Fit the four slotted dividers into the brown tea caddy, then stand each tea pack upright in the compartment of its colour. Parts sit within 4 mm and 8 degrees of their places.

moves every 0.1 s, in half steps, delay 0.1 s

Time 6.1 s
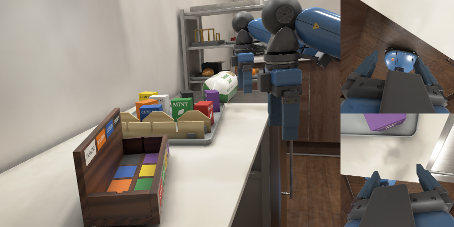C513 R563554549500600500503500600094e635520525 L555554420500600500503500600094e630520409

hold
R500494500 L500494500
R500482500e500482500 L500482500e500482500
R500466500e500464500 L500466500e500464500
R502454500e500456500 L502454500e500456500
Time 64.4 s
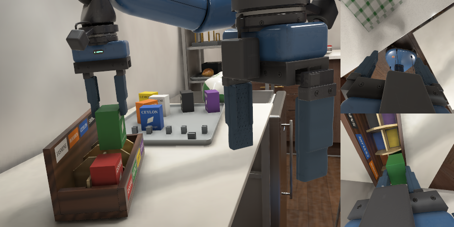C513 R469535405501600501600499498041e540488440 L524533332500600500458500591094e597499356

hold
hold
R500514502498500500500
R500530502
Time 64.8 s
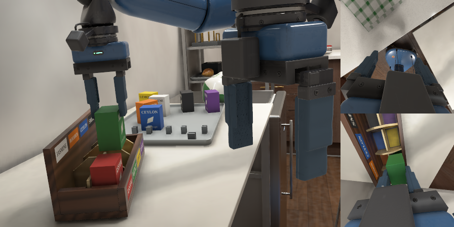C513 R469535405501600500600499498041e540488440 L524533333500600500458500591094e597499356

R500538502
R500540502
R502540501
R502538500
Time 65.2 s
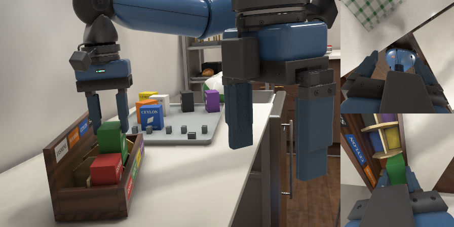C513 R469544406501600499600499498041e540489441 L524533333500600500458500591094e597499356

R500536500
R500532500
R500524500
R500516500500500502509
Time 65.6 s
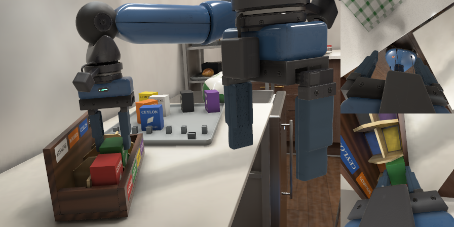C513 R469552406501600499600499498041e541489441 L524533333500600500458500591094e597499356

R500508500
hold
hold
hold
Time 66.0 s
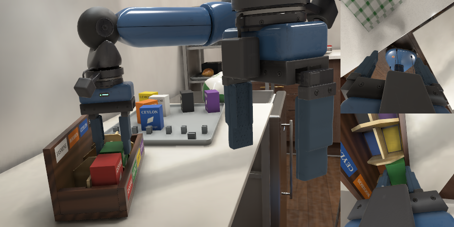C513 R469554406500600500600500498041e541489441 L524533333500600500458500591094e597499356

hold
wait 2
R500478508
R501458520500496500500
R502460553500490500500
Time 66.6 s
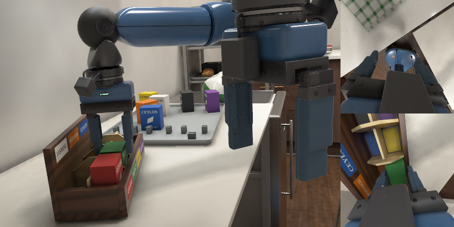C513 R469552406500600500600500498050e541489441 L524533332500600500458500591094e597499356

R506474585502486500503
R507486605502482500500
R506494612502480500500
R506498612502480500500
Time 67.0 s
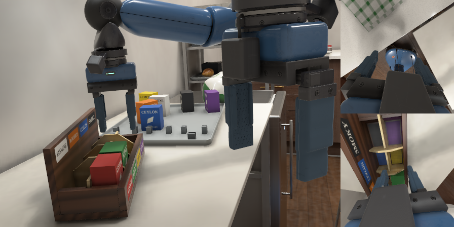C513 R470546423500600500600500509050e545495450 L524533332500600500458500591094e597499356

R506498610504480501505
R506498610504480501500
R506498610502480500500
R506498610502480500500
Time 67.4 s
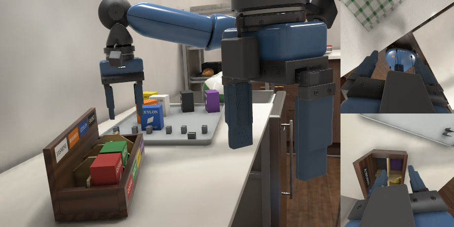C513 R471545444499600502597501522055e549499460 L524533333500600500458500591094e597499356

R506498610504482501500
R506498610504482501500
R504498610502480501500
R504498610502480501500
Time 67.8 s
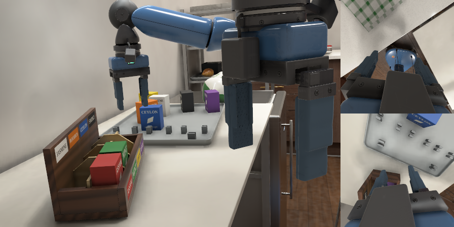C513 R472545472498600503592500538055e552501468 L524533333500600500458500591094e597499356

R506498610502480501500
R506496610502480501500
R506496610502480501500
R504498610502480501500
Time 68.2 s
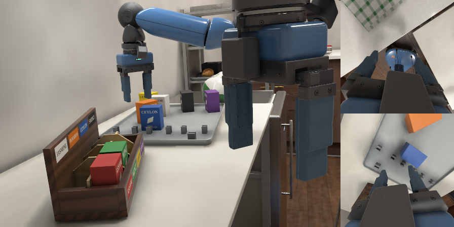C513 R473544497497600504585501552055e552500477 L524533333500600500458500591094e597499356

R505498608502480501500
R506496610502480501500
R506498610502480501500
R504496610502482501500
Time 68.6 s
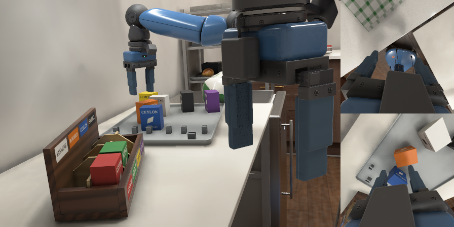C513 R474544518495600504577501563055e550497487 L524533333500600500458500591094e597499356

R504496610502482501500
R506496610504480501500
R505498608505480503500
R505500606503480503500
